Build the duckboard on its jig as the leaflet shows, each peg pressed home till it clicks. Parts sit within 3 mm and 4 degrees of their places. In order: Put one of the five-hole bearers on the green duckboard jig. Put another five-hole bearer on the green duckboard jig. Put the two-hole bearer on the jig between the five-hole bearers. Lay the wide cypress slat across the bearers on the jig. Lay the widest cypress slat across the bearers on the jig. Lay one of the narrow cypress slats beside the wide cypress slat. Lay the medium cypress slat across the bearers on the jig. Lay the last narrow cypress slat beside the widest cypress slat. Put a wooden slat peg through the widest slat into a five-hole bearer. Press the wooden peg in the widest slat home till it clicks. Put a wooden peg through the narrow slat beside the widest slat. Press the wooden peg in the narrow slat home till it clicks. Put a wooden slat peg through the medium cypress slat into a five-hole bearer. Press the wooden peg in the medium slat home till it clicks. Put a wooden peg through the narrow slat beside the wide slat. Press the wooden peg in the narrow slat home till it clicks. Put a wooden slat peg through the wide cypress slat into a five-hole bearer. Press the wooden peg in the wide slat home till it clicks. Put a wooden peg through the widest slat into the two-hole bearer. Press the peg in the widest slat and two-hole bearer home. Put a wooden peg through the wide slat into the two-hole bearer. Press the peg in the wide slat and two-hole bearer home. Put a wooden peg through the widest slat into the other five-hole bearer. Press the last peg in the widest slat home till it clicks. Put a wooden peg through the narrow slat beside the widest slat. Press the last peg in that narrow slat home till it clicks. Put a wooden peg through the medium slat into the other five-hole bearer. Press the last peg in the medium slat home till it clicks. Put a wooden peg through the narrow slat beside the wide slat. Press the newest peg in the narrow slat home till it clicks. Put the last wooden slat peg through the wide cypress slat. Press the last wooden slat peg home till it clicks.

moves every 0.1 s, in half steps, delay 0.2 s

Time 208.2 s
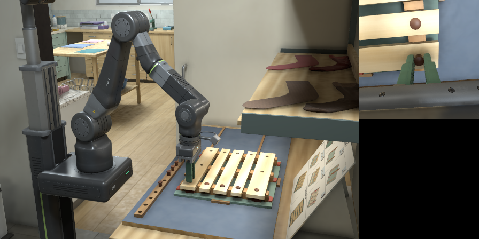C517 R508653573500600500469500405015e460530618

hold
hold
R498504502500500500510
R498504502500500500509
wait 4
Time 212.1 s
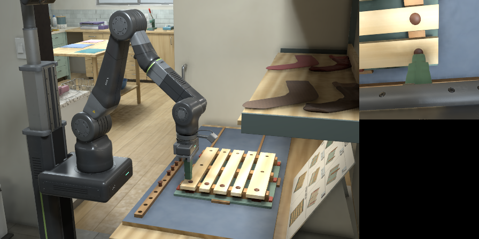C517 R504651574504600499469500405004e455527620

R417506523492500476500
R421512522493500479500
R441512517494500485500
R462510512495500491500
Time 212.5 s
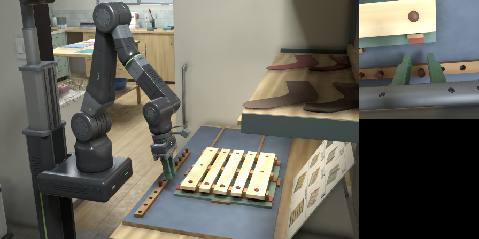C517 R488653578520598494469500405027e441521625

R481506507499500496500
hold
hold
hold
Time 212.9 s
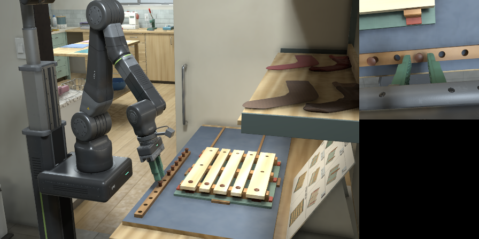C517 R482654580525597492469500405027e438520626

hold
hold
R502502500
hold
hold
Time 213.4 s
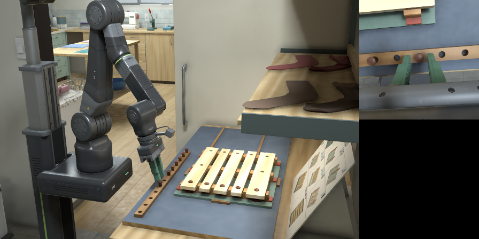C517 R483654580525597492469500405027e438520626

hold
R500510502
R500522502
R500522502
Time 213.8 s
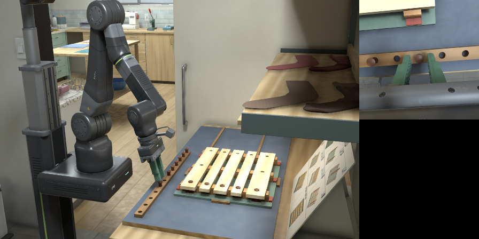C517 R483655580525597492469500405027e439520626

R500514502
hold
hold
R498500500500500500473
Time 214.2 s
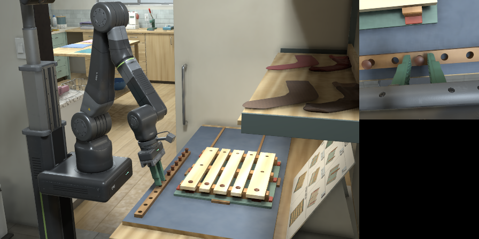C517 R483659580524597492469500405027e442522624

hold
hold
hold
hold
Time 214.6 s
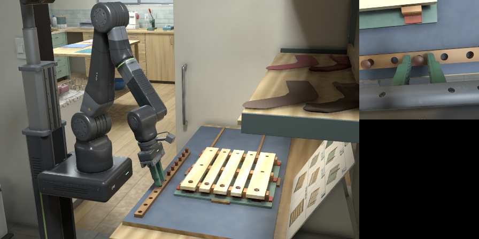C517 R483659580524597492469500405027e442522623

hold
R500496502
R500484502
R504470503
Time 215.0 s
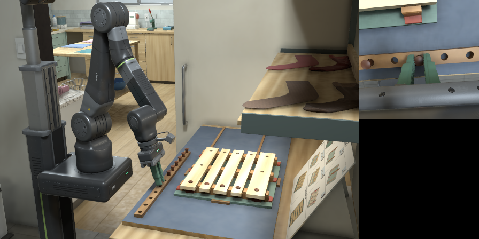C517 R483658580524597492469500405015e442522624

R524454504
R548446506
R573460510
R593480513
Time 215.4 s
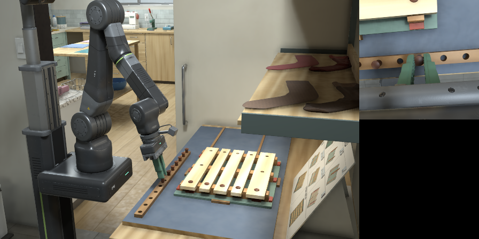C517 R488650581524597492469500405015e437519629

R603492513
R605498513
R603500513
R603500513
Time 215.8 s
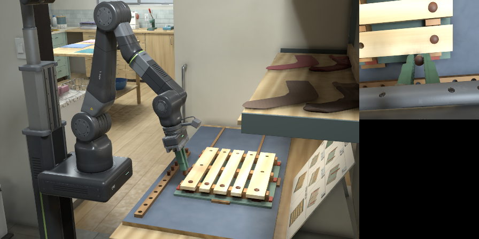C517 R509647583524597492469500405015e447522628

R603498513
R601498514
R601498512
R603498513
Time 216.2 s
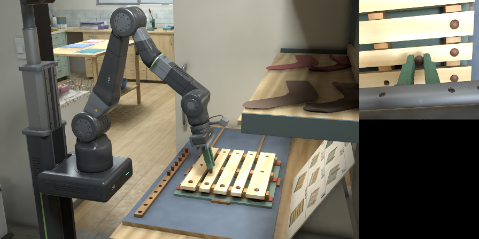C517 R532647586524597492469500405015e460528628

R603500513
R601500514
R599498514
R595498511
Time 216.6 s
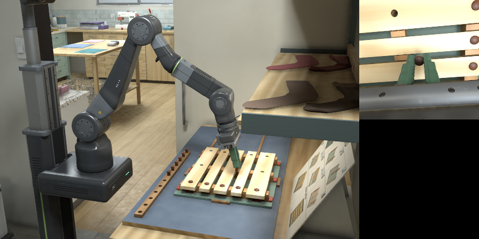C517 R555647588524597492469500405015e474536628

R573500510
R548502506
R522498504
hold
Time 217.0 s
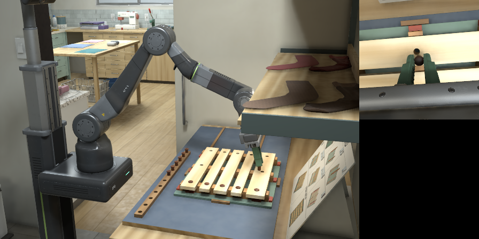C517 R571647590524597492469500405015e484543628

hold
hold
R498500500
hold
hold
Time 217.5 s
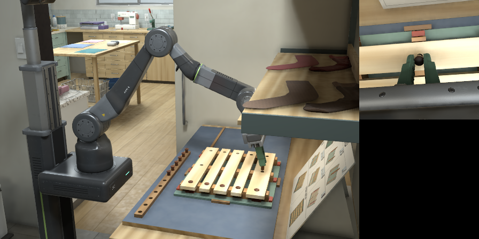C517 R572647590524597492469500405015e485544628

R496498499
hold
hold
hold
R498502500
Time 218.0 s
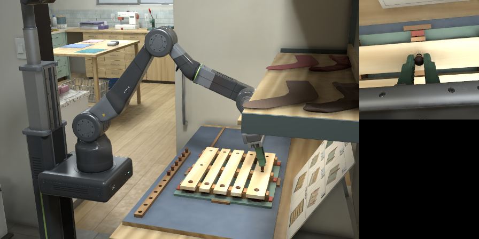C517 R572648590524597492469500405015e485544628

R498508500
R498514500
R498516500
R498516500
R498514500
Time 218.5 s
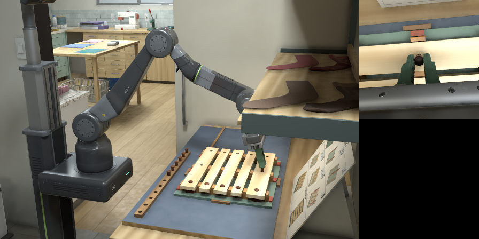C517 R572650590524597492469500405015e486545627

R498512502
R498512502
hold
R498504502
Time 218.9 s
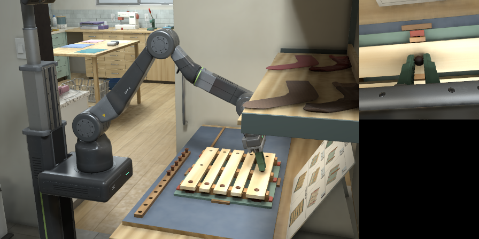C517 R572652590525597492469500405015e487546627

hold
hold
R498502500500500500510
hold
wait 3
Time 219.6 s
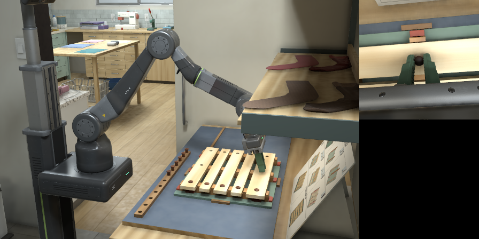C517 R572653590525597492469500405016e487546627

R498498502
R498490502503500507500
R498478502507500519500
R498476502509500530500
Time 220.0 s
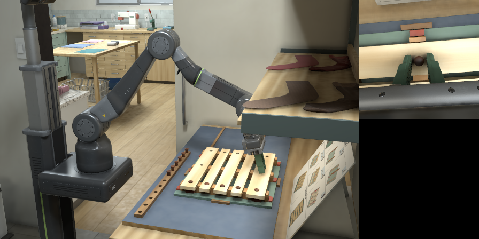C517 R572653590523597493469500405025e487546627

R498486502511500534500
R498496502508500528500
hold
hold
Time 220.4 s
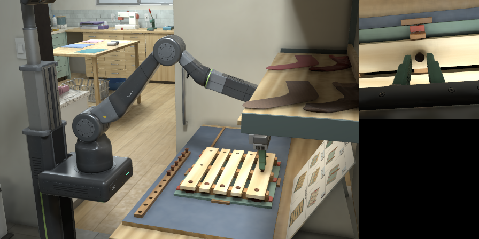C517 R572650590501600500469500405025e494553625

R496496499
R498498500500500500475
hold
hold
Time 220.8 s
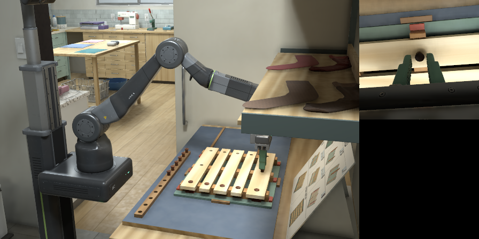C517 R572650590500600500469500405025e494554625

hold
hold
hold
R498504500
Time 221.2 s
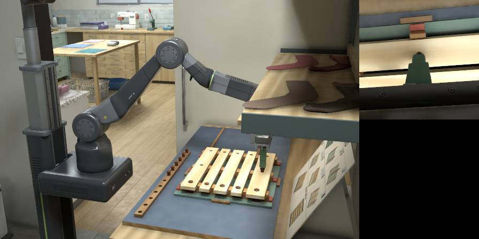C517 R572650590500600500469500405000e494554625

R498512500
R498520500
R498526502
R498534500
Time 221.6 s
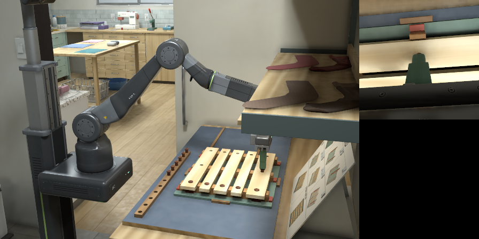C517 R572651590500600500469500405000e495554625

R498538500
R498532500
hold
hold
